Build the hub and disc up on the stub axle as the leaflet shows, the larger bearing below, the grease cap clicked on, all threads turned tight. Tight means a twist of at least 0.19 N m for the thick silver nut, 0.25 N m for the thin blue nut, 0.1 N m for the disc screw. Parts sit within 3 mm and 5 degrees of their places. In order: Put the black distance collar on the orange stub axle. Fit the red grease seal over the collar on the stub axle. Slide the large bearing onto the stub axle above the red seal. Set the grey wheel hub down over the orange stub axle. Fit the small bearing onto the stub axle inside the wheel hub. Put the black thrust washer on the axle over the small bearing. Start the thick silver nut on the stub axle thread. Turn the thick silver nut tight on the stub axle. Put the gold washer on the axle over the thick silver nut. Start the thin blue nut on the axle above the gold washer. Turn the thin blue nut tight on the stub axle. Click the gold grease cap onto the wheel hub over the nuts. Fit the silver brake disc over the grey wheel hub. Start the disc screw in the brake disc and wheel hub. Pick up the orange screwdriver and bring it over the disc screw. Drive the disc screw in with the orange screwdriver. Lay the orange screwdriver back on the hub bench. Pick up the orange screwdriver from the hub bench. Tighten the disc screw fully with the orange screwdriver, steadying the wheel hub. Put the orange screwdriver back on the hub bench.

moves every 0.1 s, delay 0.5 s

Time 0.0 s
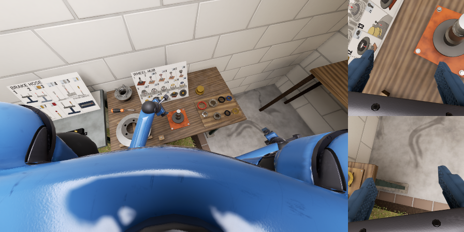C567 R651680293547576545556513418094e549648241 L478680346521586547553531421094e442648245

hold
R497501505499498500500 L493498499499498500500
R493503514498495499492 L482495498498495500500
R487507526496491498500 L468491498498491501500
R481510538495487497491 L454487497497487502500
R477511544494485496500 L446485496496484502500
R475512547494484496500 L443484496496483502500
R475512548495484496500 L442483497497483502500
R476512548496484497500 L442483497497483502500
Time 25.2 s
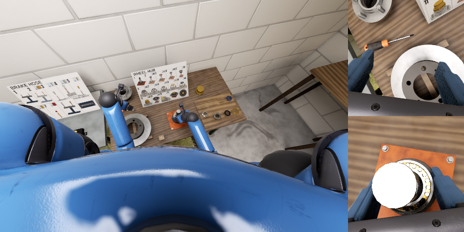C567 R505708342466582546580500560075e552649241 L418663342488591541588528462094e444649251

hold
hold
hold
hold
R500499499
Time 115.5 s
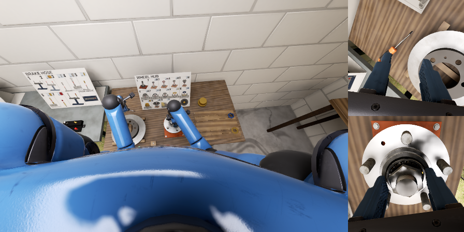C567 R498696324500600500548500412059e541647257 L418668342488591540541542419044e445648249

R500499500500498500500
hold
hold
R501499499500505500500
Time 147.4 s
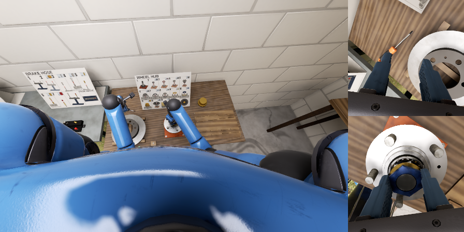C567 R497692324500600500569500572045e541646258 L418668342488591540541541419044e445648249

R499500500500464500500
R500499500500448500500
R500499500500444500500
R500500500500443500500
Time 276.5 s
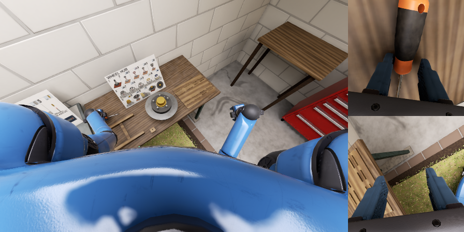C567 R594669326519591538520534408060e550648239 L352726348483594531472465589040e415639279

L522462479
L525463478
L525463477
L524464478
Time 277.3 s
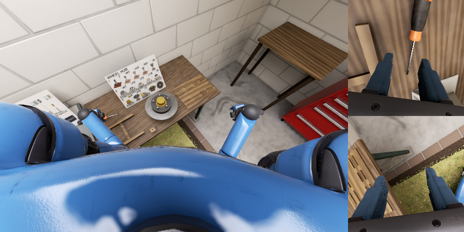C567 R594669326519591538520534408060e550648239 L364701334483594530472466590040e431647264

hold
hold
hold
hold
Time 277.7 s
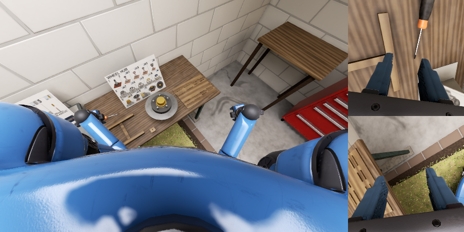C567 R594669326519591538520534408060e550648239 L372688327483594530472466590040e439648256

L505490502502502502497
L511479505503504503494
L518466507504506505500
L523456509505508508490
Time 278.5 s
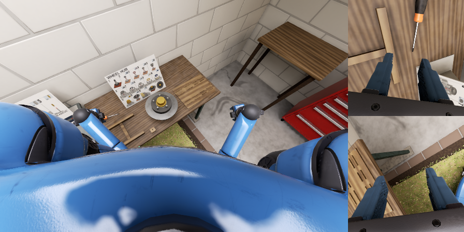C567 R594669326519591538520534408060e550648239 L378678328481592535478461590035e443649253

L545470516503512505500
L551478517502512502495
L554488518500512500500
L556495518499512499492
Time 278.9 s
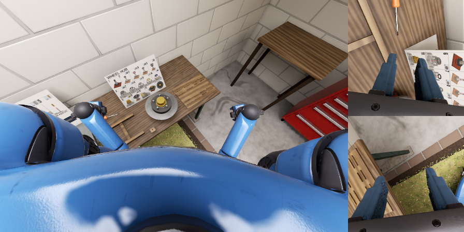C567 R594669326519591538520534408060e550648239 L389659332475586544495454588030e445649251

L557499518499512498500
L558500518499512498500
L558502519499512498500
L557504518498512497500
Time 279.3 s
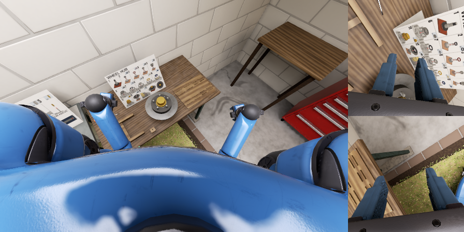C567 R594669326519591538520534408060e550648239 L413647339479583551516451586030e444649251

L555510517496512498500
L554518516494512499500
L549529513490512500500
L544537510487512502500
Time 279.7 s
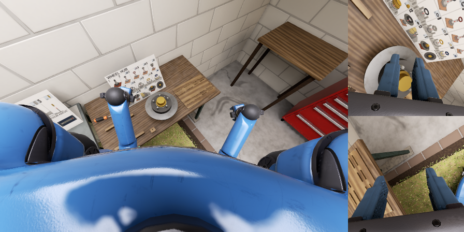C567 R594669326519591538520534408060e550648239 L438646347490585552530452583022e444648255

L537544508484512502500
L531549506482511502500
L527552504482510503500
L525552503482510502500
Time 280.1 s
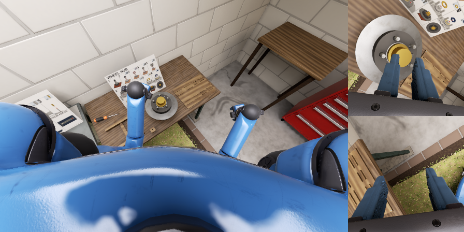C567 R594669326519591538520534408060e550648239 L462654353499590545544460581022e447648263

L522549503483509501500
L517544502487507501500
L510535501493504500500
L503524500
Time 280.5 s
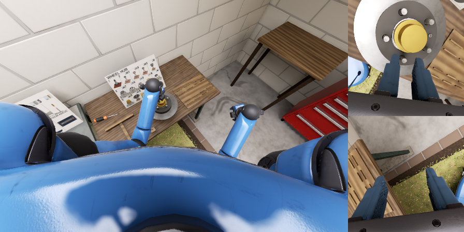C567 R594669326519591538520534408060e550648239 L475672355501597523557480580022e450646271

L500512499
L499503499500500500500
hold
hold
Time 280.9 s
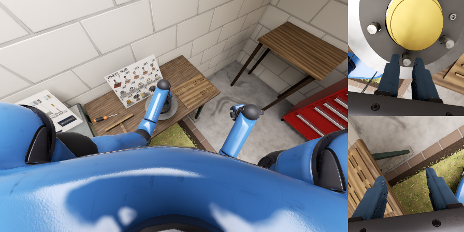C567 R594669326519591538520534408060e550648239 L484695356499600500567500574022e456643282

hold
hold
L502500503500493500500
L504500505500486500500
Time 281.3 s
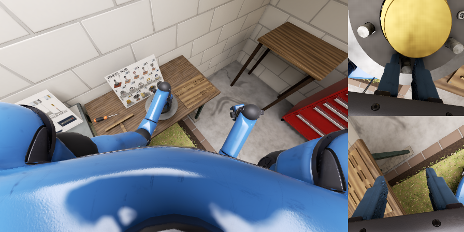C567 R594669326519591538520534408060e550648239 L484698357499600500567500574022e456643282

L505499506500485500500
L505499507501487500500
L506499506501492499500
L505499506
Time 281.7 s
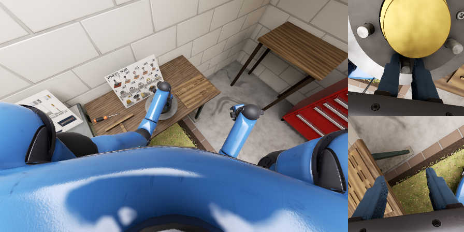C567 R594669326519591538520534408060e550648239 L484698357499600500564501577022e456642282

hold
hold
hold
L503489503501503499500
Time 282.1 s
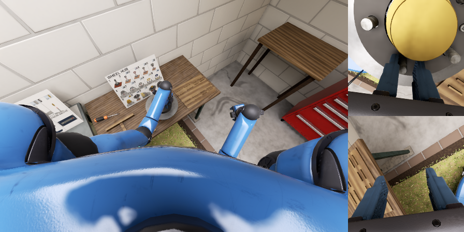C567 R594669327519590538520534408060e551649240 L486698359499600500549501587023e458641285

L501477502502505499500
L497463504505502499500
L492454505508497497500
L482453506510491496500
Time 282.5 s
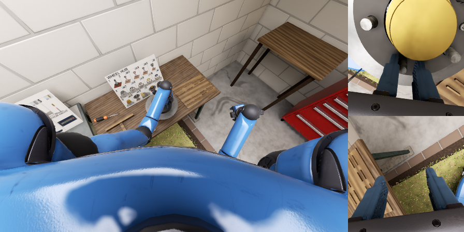C567 R594669326519591538520534408060e551648240 L485698359499600499548501587024e457641285

L473457510511486496500
L461475513507484497500
L454497515500483499500
L460521512494483500500
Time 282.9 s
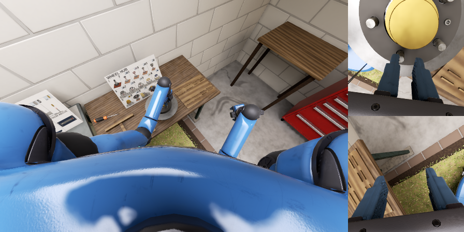C567 R594669326519591538520534408060e550648239 L483684359502600506550494586022e455642282

L470539508490484501500
L481546504489487501500
L489543501491490501500
L494534499495495501500
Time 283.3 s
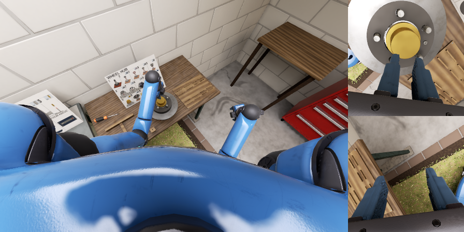C567 R594669326519591538520534408060e550648240 L468673366503599516528484595022e451643283

L498523499
L500511499
L500503499
hold
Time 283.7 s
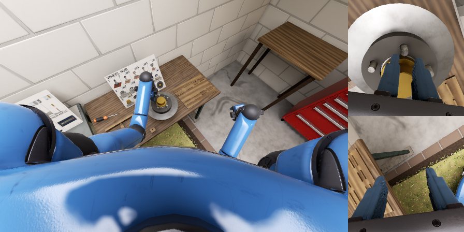C567 R594669326519591538520534408060e550648239 L459689367501600502510497600022e449641287

hold
L500500497500494500500
L500500494500488500500
L500499493500487500500
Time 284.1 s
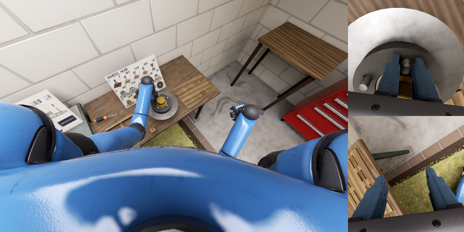C567 R594669326519591538520534408060e550648239 L458698368500600500507500600022e449641288

L501499494500489500500
L501499494500493500500
hold
hold
hold
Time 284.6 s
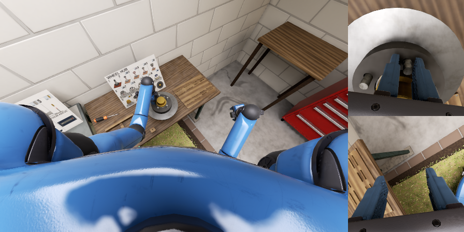C567 R594669326519591538520534408060e550648239 L458698366500600500498500600022e448641287

L500490496499503500500
L497480497499505501500
L487473493502502502500
L475474486504496502500
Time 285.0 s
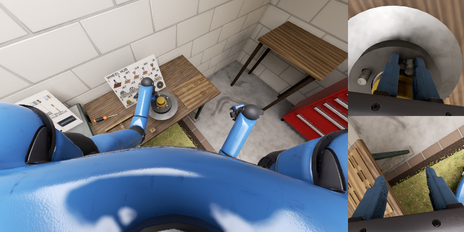C567 R594669326519591538520534408060e550648238 L458698365500600501487499599024e448642284

L464479480506490503500
L457483476508487504500
L455485474509485503500
L455485474509484503500
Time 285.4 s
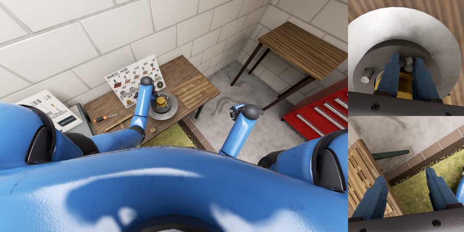C567 R594669326519591538520534408060e550648238 L457693365499600501491499600022e448642284

L455485475509484503500
L455485475510484502500
L456484474510485502500
L456484474510485502500
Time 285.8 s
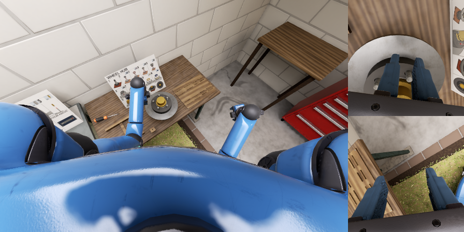C567 R594669326519591538520534408060e550648239 L440683356494599511475487596022e444647270

L457485475510485501500
L460486477510487500500
L469489483508490500500
L480493489505493501500
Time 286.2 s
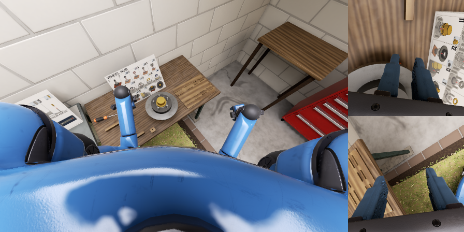C567 R594669326519591538520534408060e550648239 L420677345487596524454473584022e443648256

L490496495502496501500
L497499498
L500500500500500500500
hold
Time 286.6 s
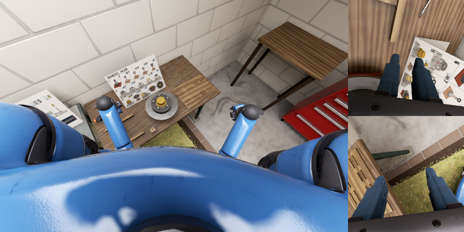C567 R594669326519591538520534408060e550648239 L402670334481592535438461568022e446648248

L499501500500501500505
L492508502499502501500
L483517504498504501516
L472528506497508502500
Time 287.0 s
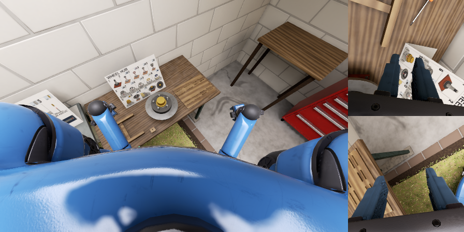C567 R594669326519591538520534408060e550648239 L398669332479591537435459563022e447648247

L463536509496510503518
L459539509496511503500
L458540509496511503500
L458541509496511503500
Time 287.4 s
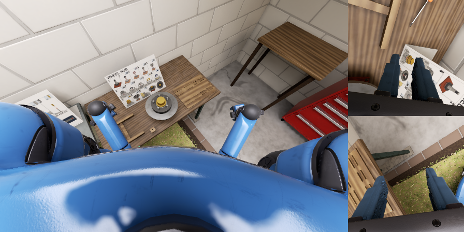C567 R594669326519591538520534408060e550648239 L395673333479591536437459566022e446648249

L459540509496511503500
L459539508496511503500
L461537508497511503500
L470529506498508503500
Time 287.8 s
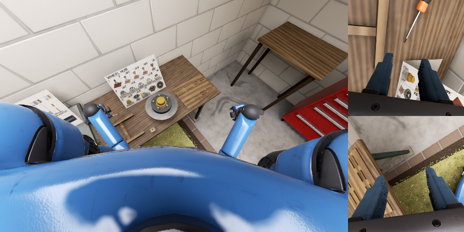C567 R594669326519591538520534408060e550648239 L378690337481592534451462578040e439648257

L480519504498505502500
L490509502499503501500
hold
hold
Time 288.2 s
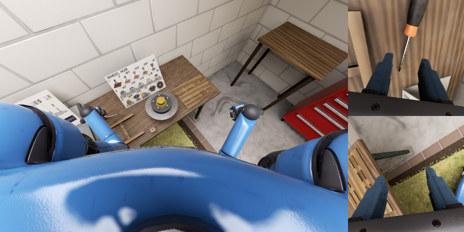C567 R594669326519591538520534408060e550648239 L360707342483593532466465587040e427645268

hold
L499507502
L497514504500501500500
L496518505
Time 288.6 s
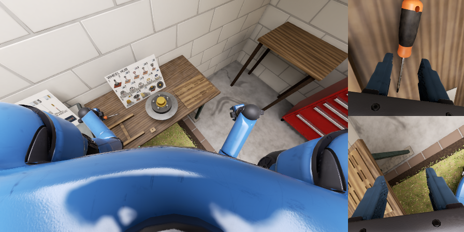C567 R594669326519591538520534408060e550648239 L354713343484594531472466590040e422643272

L496519505
L497517505
L498514505
L498513504
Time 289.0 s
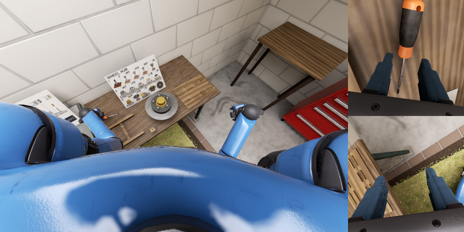C567 R594669326519591538520534408060e550648239 L354716344484594531472466590040e421643273

L498511503
hold
L499502501
hold
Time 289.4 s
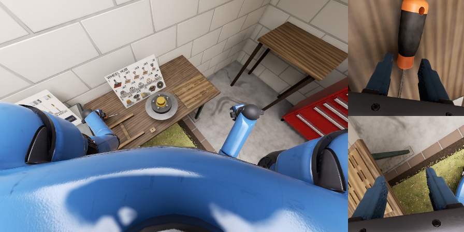C567 R594669326519591538520534408060e550648239 L352723345484594531472466590040e418641276

L499502501500500500460
hold
hold
hold
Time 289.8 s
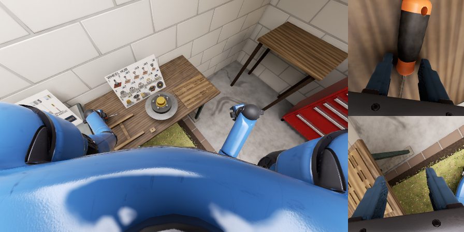C567 R594669326519591538520534408060e550648239 L351726347484594531472466590040e414639279

L500501500
hold
hold
hold
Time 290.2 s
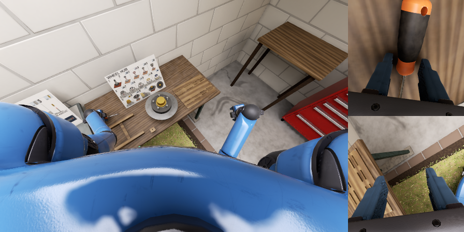C567 R594669326519591538520534408060e550648239 L351727347484594531472466590028e414639279

R489498506499498500500 L500490500
R477496512499495499500 L502477500500499499500
R464494517498492499500 L512467503505490494500
R453493521498489499500 L523463505511479488500
R448492524498488498500 L531465506514472483500
R447492525498488498500 L535469508515469479500
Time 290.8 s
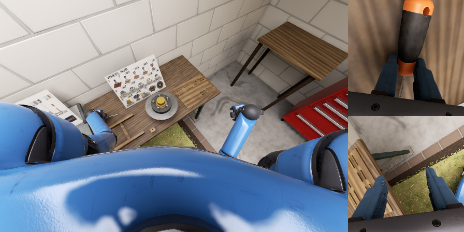C567 R594669327518591538521534408060e550648240 L352726347484594531472466590027e415640278

R446492526498487499500 L537472509514468476500
R446492526498487499500 L536472509514468475500
R446491526497487499500 L536472509513469473500
R446491525496487499500 L537472509512470472500
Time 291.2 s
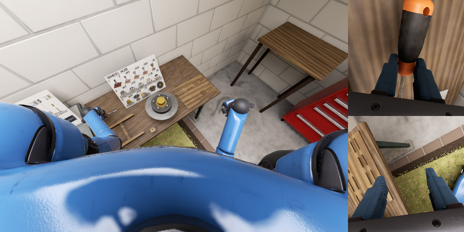C567 R579666334516591538531531410060e552649242 L357714348487592536455462581027e422643273

R446492525495487499500 L536471509511471471500
R446492524494488499500 L536471508510473469500
R447491524493488500500 L536471508509474468500
R447491524492488500500 L536472508508475467500
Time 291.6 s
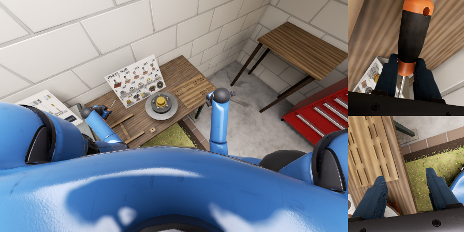C567 R555663345512592537549527417060e551648254 L372701351496586551413472541027e431647265

R447492523491488499500 L537473508507477465500
R446492523490487499500 L538475508506478464500
R446491523490487500500 L539477507504479464500
R447491522491488501500 L539479507503481463500
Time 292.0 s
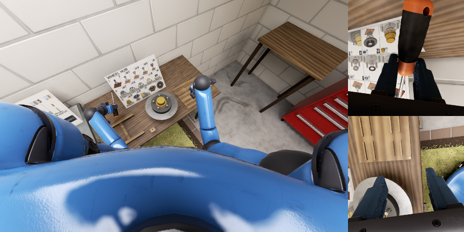C567 R528659358507595530566518427060e541641276 L391686355508574566402518491027e440648256

R449492522491489501500 L539481507503483462500
R453492521491489501500 L539483507503484463500
R462493517493491502500 L541486507502485462500
R474495512496494502500 L542488507501486461500
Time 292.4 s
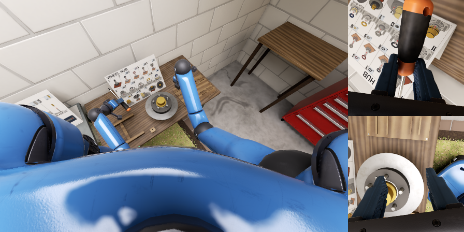C567 R504656369504599517579507439060e529629294 L408675358518561577434566464027e446648249

R487497506 L544489507500488460500
R497499502500499501500 L545489507499490459500
L545490507498492458500
L544491507497494459500
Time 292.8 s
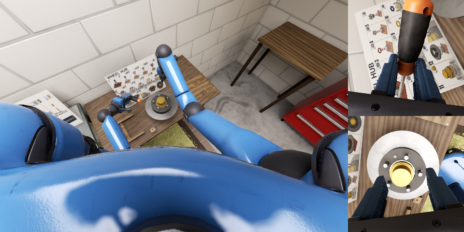C567 R485653377502600504588500452060e519613306 L423668361526547584483588456027e449648244

L543492507497496459500
L543491508497498459500
L542492511496500462500
L539493515496501467500
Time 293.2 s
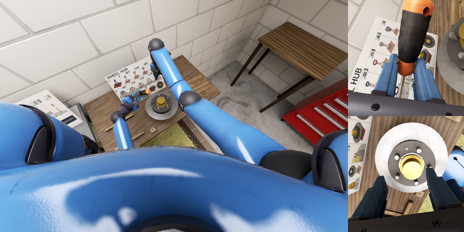C567 R478651381500600500590500457060e515604311 L445662365534527590552575458027e449647236

L531495520497501478500
L521497523499501490500
L514499523
L510500519
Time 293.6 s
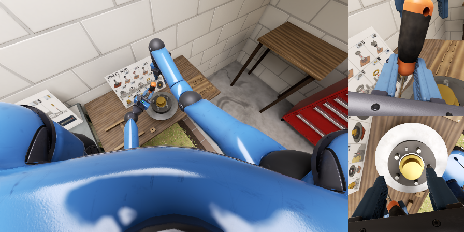C567 R478651381500600500590500457060e515604311 L464658368541509591587527458027e445647236

L505499511
L501499503
hold
hold
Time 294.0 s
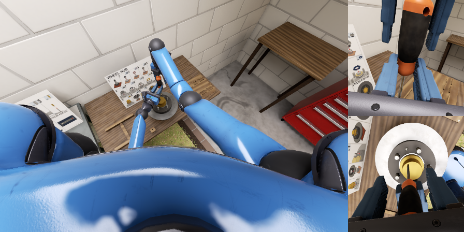C567 R478651381500600500590500457060e515604311 L476657377543500590590500457027e444648246

hold
hold
R501499500500500500485
R501499499501500500460
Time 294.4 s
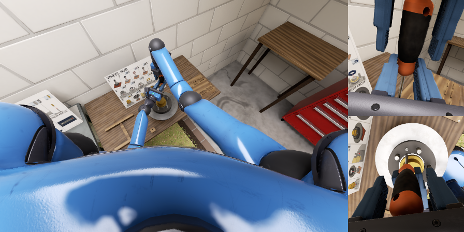C567 R478652381500600500590500457060e515604310 L478657381543500590590500457027e444648249

R501500499501500500460
R500500499500500500460
R500500499500500500461
hold
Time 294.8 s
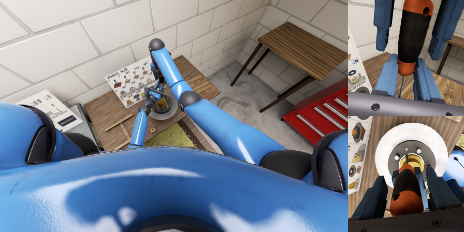C567 R478651381500600500590500457060e515604311 L478657381543500590590500457027e444648249

hold
hold
hold
L500499500500500500519
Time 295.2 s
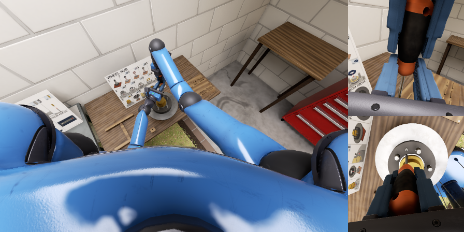C567 R478651381500600501590501457034e515605310 L478657381544500590590500456027e444648249

hold
hold
hold
R500499500
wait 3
